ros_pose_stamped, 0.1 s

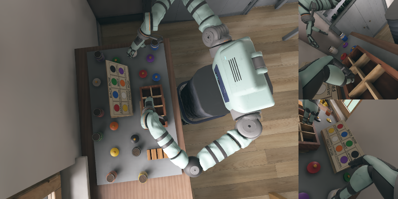R 496 -303 168, 0 0 -100, 94 34 0, 81, tips 13 -10 103, 18 89 104, 3 90 105. L 507 -15 92, 0 0 -100, 14 99 0, 0, tips 12 -37 104, 18 -43 106, 4 -41 104. Base. Camera 541 98 1105, -4 -14 -99, -96 27 0
right_pose: {position: {x: 0.4958, y: -0.3028, z: 0.1676}, orientation: {x: 0.575, y: 0.818, z: -0.001, w: 0.002}}
right_gripper: {position: 0.0806}
right_thumb: {thumb_x: 0.0126, thumb_y: -0.0103, thumb_z: 0.1033}
right_index: {index_x: 0.0178, index_y: 0.0890, index_z: 0.1043}
right_middle: {middle_x: 0.0034, middle_y: 0.0896, middle_z: 0.1053}
left_pose: {position: {x: 0.5066, y: -0.0154, z: 0.0916}, orientation: {x: -0.073, y: -0.997, z: -0.002, w: 0.002}}
left_gripper: {position: 0.0000}
left_thumb: {thumb_x: 0.0121, thumb_y: -0.0365, thumb_z: 0.1043}
left_index: {index_x: 0.0182, index_y: -0.0427, index_z: 0.1057}
left_middle: {middle_x: 0.0037, middle_y: -0.0412, middle_z: 0.1044}
base: {forward: 0.0000, left: 0.0000, turn_left: 0.000}

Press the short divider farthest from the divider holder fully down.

right_pose: {position: {x: 0.4958, y: -0.3032, z: 0.1671}, orientation: {x: 0.575, y: 0.818, z: -0.001, w: 0.002}}
left_pose: {position: {x: 0.5024, y: -0.0505, z: 0.0890}, orientation: {x: -0.072, y: -0.997, z: 0.000, w: 0.000}}
left_thumb: {thumb_x: 0.0131, thumb_y: -0.0405, thumb_z: 0.1033}
left_index: {index_x: 0.0172, index_y: -0.0386, index_z: 0.1047}
left_middle: {middle_x: 0.0037, middle_y: -0.0402, middle_z: 0.1044}
base: {forward: 0.0002, left: 0.0001, turn_left: 0.000}
